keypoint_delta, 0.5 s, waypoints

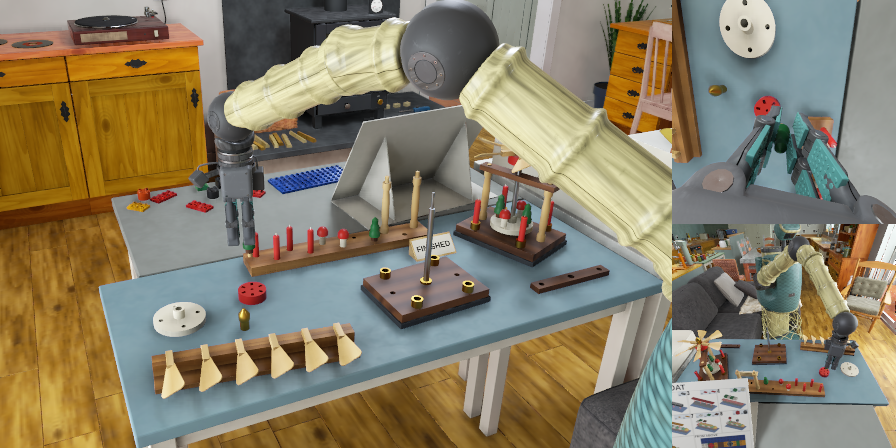R -175 577 1105, 1 100 1, -11 -1 99, 18. Base. Camera 705, 1 45 89, 100 -1 0

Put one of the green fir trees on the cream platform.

R375532387506500520493501478 B500500500
